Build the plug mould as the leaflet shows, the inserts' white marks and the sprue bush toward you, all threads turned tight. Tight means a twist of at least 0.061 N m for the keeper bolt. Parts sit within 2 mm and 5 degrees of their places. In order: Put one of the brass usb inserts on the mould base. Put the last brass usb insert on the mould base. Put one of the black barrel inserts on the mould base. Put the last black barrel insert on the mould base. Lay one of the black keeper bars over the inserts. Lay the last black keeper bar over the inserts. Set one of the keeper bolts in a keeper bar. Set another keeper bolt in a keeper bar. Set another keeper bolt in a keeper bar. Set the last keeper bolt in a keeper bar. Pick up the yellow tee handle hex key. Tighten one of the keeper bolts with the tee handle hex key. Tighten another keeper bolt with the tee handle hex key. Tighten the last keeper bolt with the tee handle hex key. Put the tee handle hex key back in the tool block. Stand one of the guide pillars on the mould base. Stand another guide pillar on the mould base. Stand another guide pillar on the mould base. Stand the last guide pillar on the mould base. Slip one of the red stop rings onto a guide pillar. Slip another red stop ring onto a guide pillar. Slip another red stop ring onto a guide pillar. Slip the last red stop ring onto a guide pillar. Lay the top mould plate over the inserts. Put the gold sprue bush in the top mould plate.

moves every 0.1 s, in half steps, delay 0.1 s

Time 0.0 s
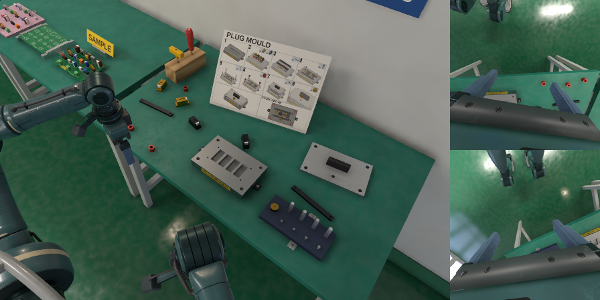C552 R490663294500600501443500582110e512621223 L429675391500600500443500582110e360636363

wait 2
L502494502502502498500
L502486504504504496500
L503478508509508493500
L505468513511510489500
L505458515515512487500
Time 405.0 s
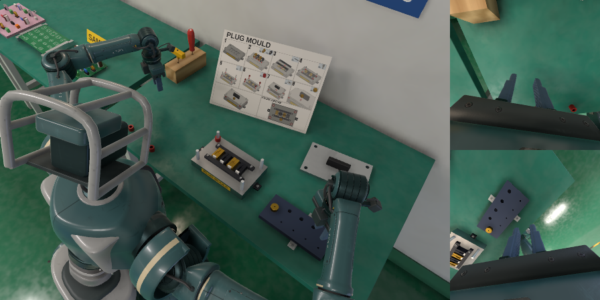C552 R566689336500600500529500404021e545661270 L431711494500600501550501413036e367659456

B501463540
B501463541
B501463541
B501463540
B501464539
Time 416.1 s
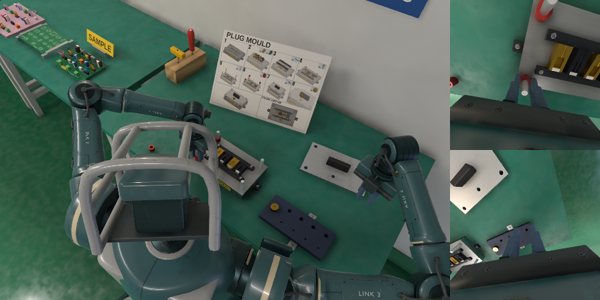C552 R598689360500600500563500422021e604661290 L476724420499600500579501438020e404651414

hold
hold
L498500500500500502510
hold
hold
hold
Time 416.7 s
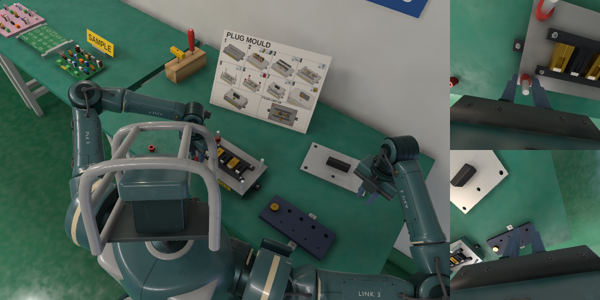C552 R598689360500600500563500422021e604661290 L476724420498600500579501438030e404651414

hold
hold
L500478500
L500454500
L498428502
L487410507500500500505
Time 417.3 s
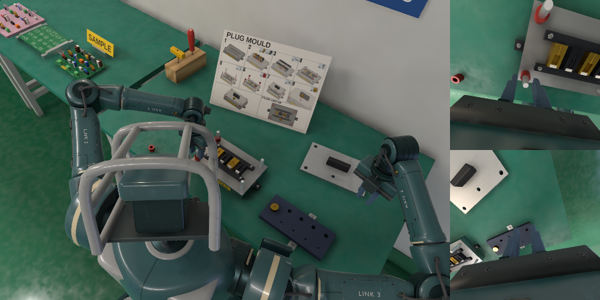C552 R598689360500600500563500422021e604661290 L476715420499600500579501438030e403647413

L458422524
L430450543
L410484556500500500500e426516477
L402510559e424524475
L400520561e428530473
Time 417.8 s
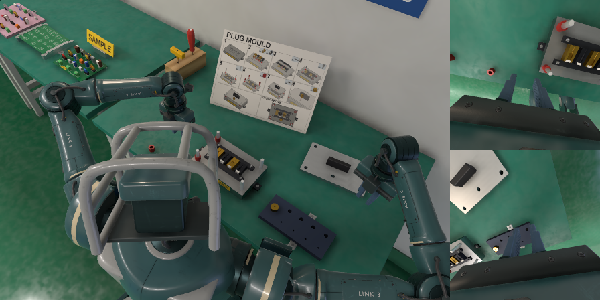C552 R598689360500600500563500422021e604661290 L456704431499600499579500438035e386648406

L400522561502500500500
L400522561
L402520561
L400522561
L402522559
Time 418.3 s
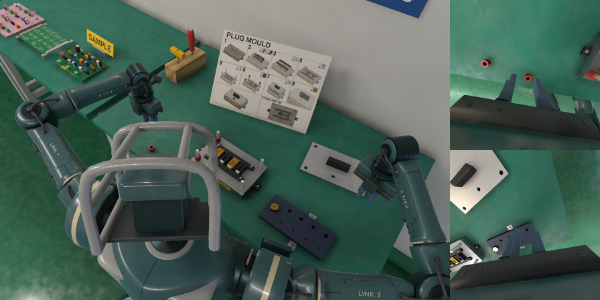C552 R598689360500600500563500422021e604661290 L428710447500600499579500438035e371658399

L406522557e476516482
L415524552e483510486
L438532538502500500500
L461542524
L481542512
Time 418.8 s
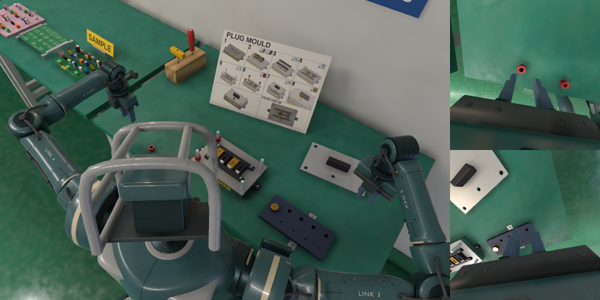C552 R598689360500600500563500422021e604661290 L408719458500600499579499438035e367662396

L493532505
L500516502
hold
hold
hold
hold
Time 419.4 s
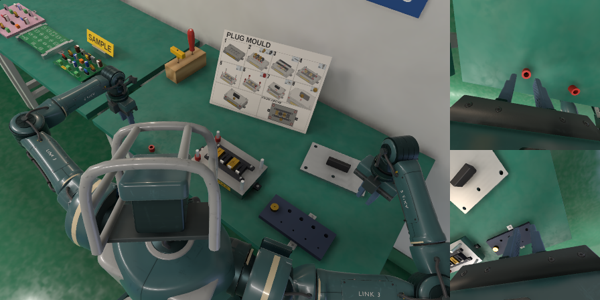C552 R598689360500600500563500422021e604661290 L407723459500600500579500438035e367663396

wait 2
L502522498
L504544496
L502546498500498500500
L502536500
L502520500
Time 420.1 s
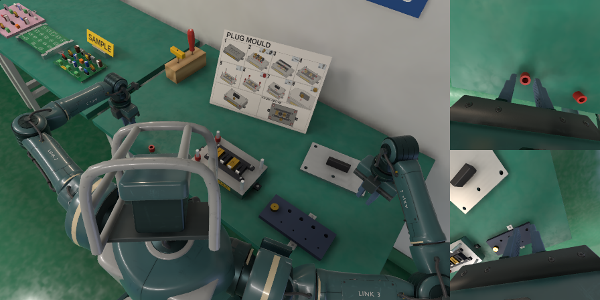C552 R598689360500600500563500422021e604661290 L408732458500600500579500439035e367666397

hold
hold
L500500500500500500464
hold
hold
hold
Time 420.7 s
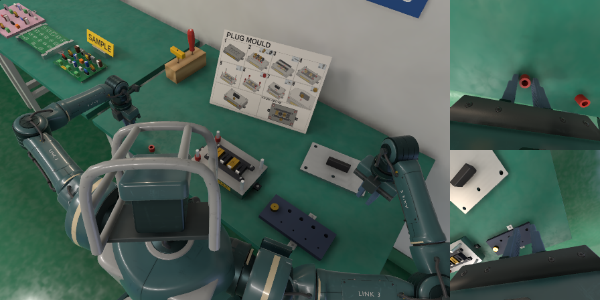C552 R598689360500600500563500422021e604661290 L408733458500600500579500439021e367666397

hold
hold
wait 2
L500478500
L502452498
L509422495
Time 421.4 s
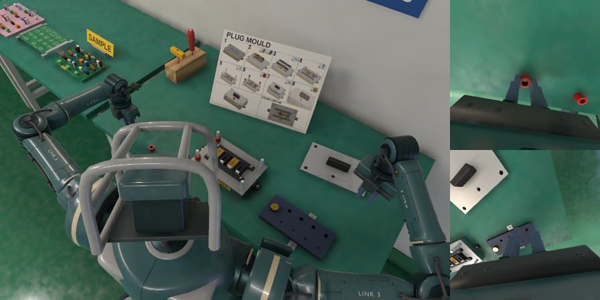C552 R598689360500600500563500422021e604661290 L408728458500600500579500439021e367665396

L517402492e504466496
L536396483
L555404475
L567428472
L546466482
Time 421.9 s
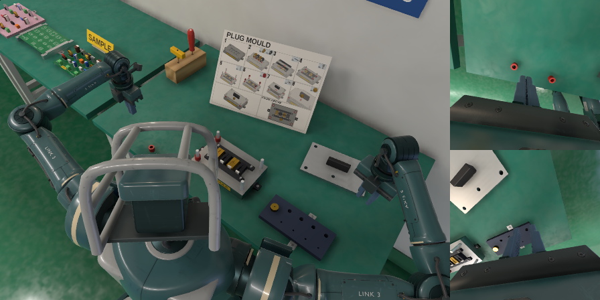C552 R598689360500600500563500422021e604661290 L420703454500600500579500439000e371656398

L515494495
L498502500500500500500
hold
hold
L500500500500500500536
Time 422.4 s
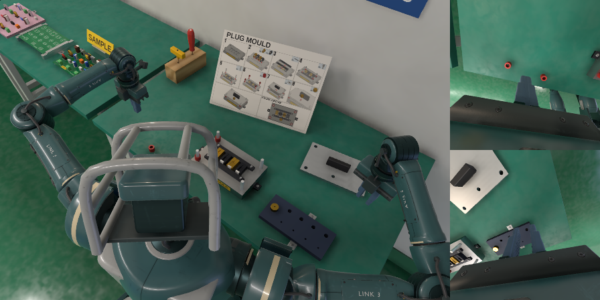C552 R598689360500600500563500422021e604661290 L422702453500600500579501439000e371655398

hold
hold
hold
hold
hold
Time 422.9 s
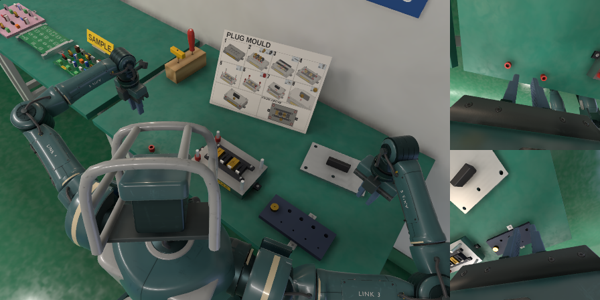C552 R598689360500600500563500422021e604661290 L422702453500600500579500439034e371655398

hold
hold
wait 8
L487508505
L473520511
L454546518
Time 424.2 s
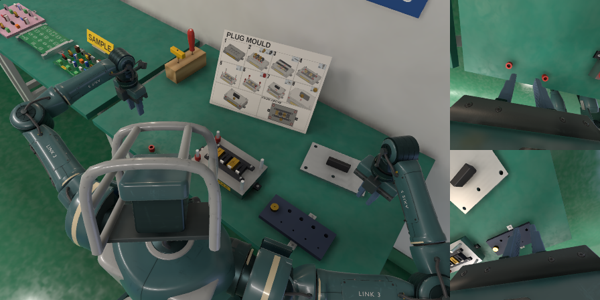C552 R598689360500600500563500422021e604661290 L419704454500600500579501439036e370657398

L442566521
L450572519
L467566513
L483552506
L494536503500500498500
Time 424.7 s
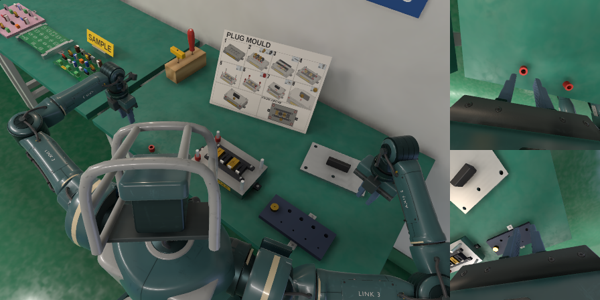C552 R598689360500600500563500422021e604661290 L407721457500600500579500439036e366664395

L500518502
hold
hold
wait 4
L500522500
L500542500500502502500
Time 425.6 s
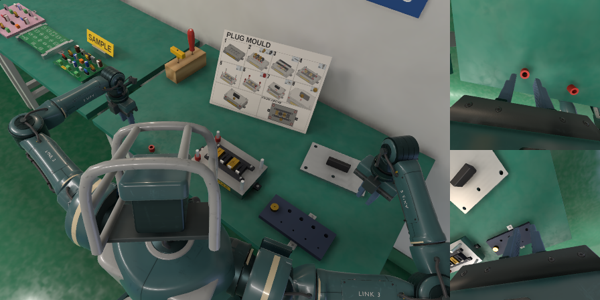C552 R598689360500600500563500422021e604661290 L407724458500600500579500439036e366665396

L500546500
L500536500
L500520500
hold
hold
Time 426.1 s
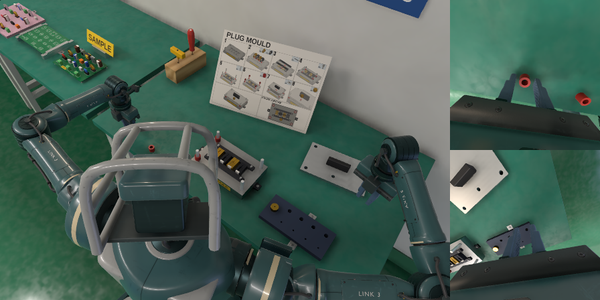C552 R598689360500600500563500422021e604661290 L407733458499600500579500438036e366667396

L500498500500500500464
Le500490498
L500500500
hold
hold
hold
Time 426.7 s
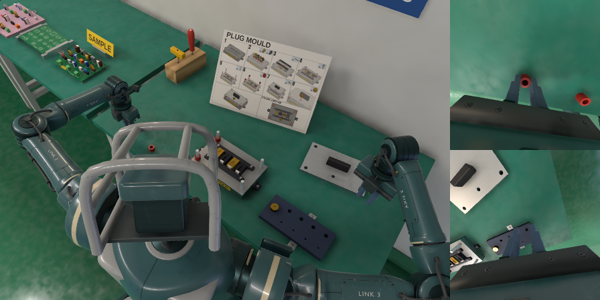C552 R598689360500600500563500422021e604661290 L407733458499600500579500438020e367665396

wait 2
L498478500
L500452500
L508422497
L519404492
L538396484
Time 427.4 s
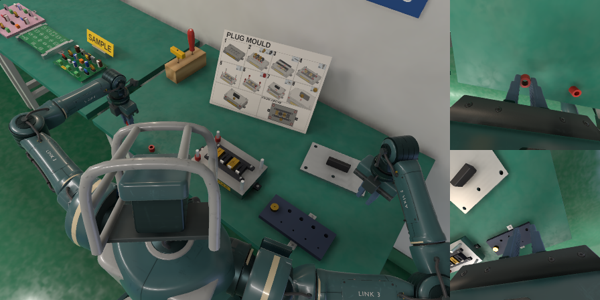C552 R598689360500600500563500422021e604661290 L409720457500600500579500438020e367662396

L555402475
L575422469
L594444463e538458520
L605466458
L611484454
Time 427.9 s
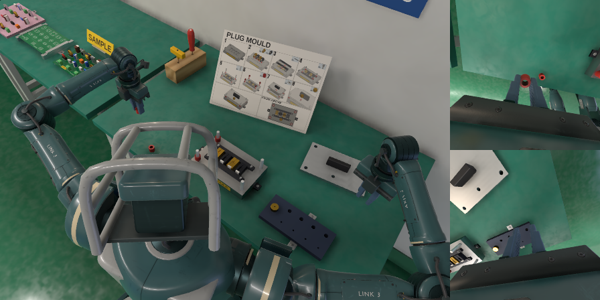C552 R598689360500600500563500422021e604661290 L429698450499600500579501438020e376652401

L613500453498500500500
L613506455e565474530
L611508454e572474527
L611508454498500500500e578476526
L611508454e584480524
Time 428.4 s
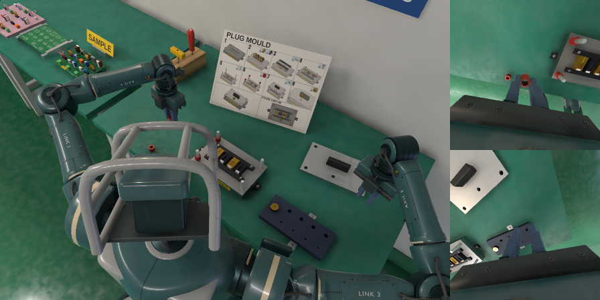C552 R598689360500600500563500422021e604661290 L460698438498600500579501438020e395645409

L613508455e592484521
L613508455e597488515
L613508455498502500500e600488508
L613508455
L613508457
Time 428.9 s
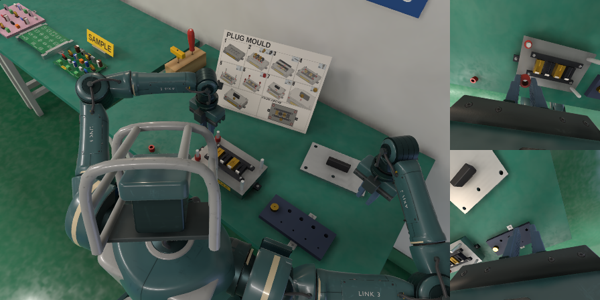C552 R598689360500600500563500422021e604661290 L491700426497600499578501438020e423641412

L611508454
L611508454
L606506458
L598510461498500500500
L575524471
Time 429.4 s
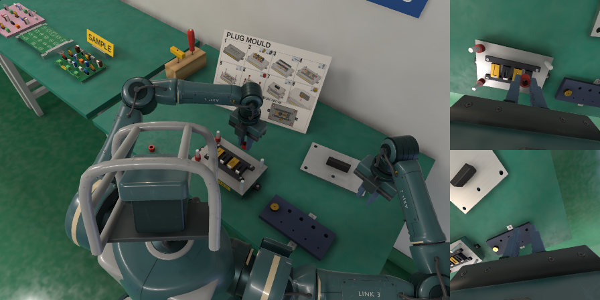C552 R598689360500600500563500422021e604661290 L522703414497600499578501438020e452644407

L550538483
L525540492
L508532499
L500518500
hold
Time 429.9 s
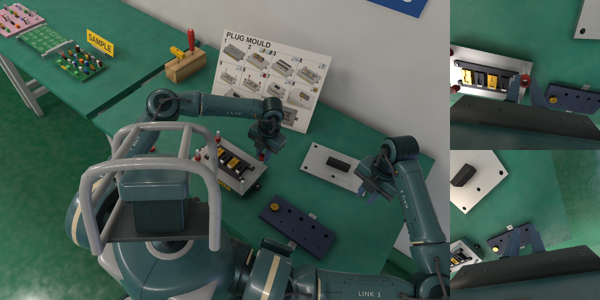C552 R598689360500600500563500422021e604661290 L532711411497600498578501438020e459649405

hold
hold
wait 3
L502500502502500498500
L504500504504500496500
L504500504504500496500
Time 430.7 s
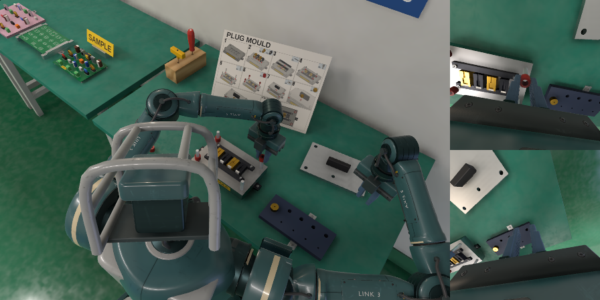C552 R598689360500600500563500422021e604661290 L532712411499600500578501438020e459649405

L502504502
L500510500
L500512500
L500508500
hold
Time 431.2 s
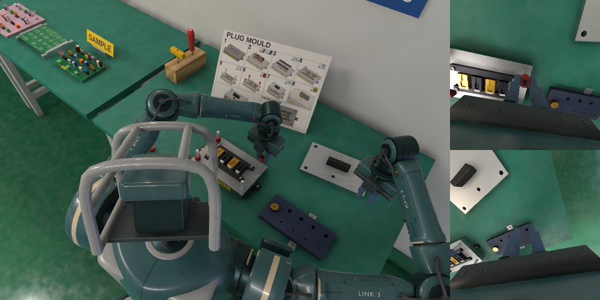C552 R598689360500600500563500422021e604661290 L532714412499600501578501438020e459650406

hold
hold
L500518500
L500536500
L498542500
L500538500
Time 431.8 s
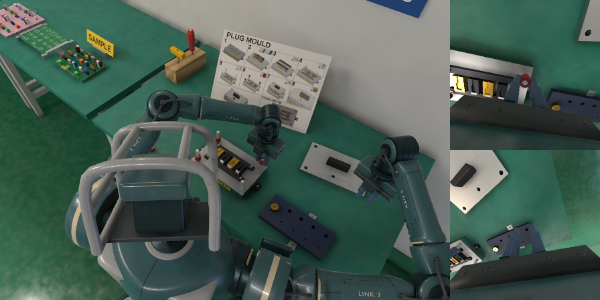C552 R598689360500600500563500422021e604661290 L532719411499600501578501438020e459653407

L500528500
L500516500
L500506500
L500502500
hold
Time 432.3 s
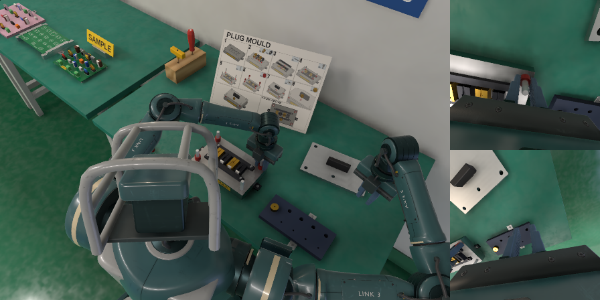C552 R598689360500600500563500422021e604661290 L532724411499600501578501438020e459655407

hold
L500500500500500500510
hold
hold
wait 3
R502506516500490500511 L498476500
